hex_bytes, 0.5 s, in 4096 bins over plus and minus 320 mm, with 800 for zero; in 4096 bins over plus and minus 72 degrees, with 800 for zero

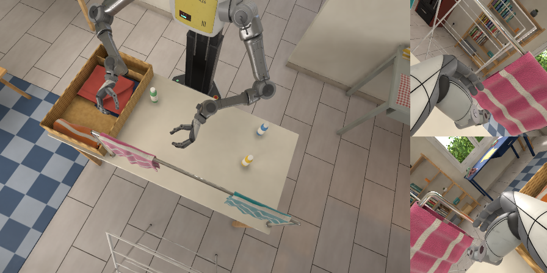R -352 1137 546, 48 26 -84, -88 17 -45, 37, tips 14 24 134, 25 78 135, 7 78 135, -11 78 131. L -38 1138 406, -95 26 -20, -25 -17 95, 38, tips 14 -24 134, 25 -78 135, 7 -77 135, -11 -78 131. Base. Camera 2218, 10 93 34, 99 -10 0

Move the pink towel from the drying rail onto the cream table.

7FE8047F7800800800A38800800800800800800800800800800800800803808806800800800A338008008008008008008008008008008008008118997FF
